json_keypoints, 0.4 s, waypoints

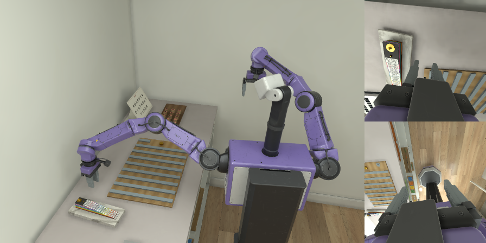R 490 29 1268, 0 0 -100, 0 -100 0, 94. L 83 806 941, 0 0 -100, 97 -22 0, 34. Base. Camera -972 280 1998, 84 7 -54, 9 -100 1
{"right": {"points": [489.6, 29.5, 1388.0, 489.6, 86.4, 1267.9, 489.6, -27.6, 1268.0]}, "left": {"points": [82.7, 805.8, 1061.1, 108.9, 800.2, 941.1, 56.3, 812.2, 941.2]}, "base": [0.0, 0.0, 0.000]}

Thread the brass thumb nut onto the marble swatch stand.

{"right": {"points": [488.6, 29.5, 1388.5, 488.7, 86.4, 1268.5, 488.7, -27.6, 1268.5]}, "left": {"points": [223.9, 722.0, 1060.8, 250.2, 716.3, 940.8, 197.4, 727.5, 940.8]}, "base": [-0.1, -0.1, 0.000]}
